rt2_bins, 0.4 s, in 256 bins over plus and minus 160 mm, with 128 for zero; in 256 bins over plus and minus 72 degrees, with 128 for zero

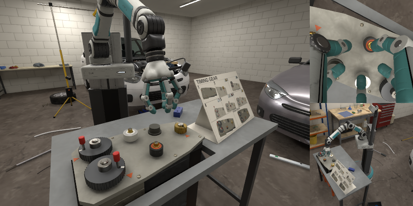R 687 291 210, 20 10 -97, -6 -99 -11, 59, tips 0 -38 146, 36 -12 146, 22 30 146, -22 30 146, -36 -11 146. Base. Camera 1139 197 385, -93 14 -33, 16 99 -2

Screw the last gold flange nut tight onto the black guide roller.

0 121 134 142 124 120 153 159 128 128 128 128 128 128 128 128 128 128 128 128 128 128 128 128 128 128
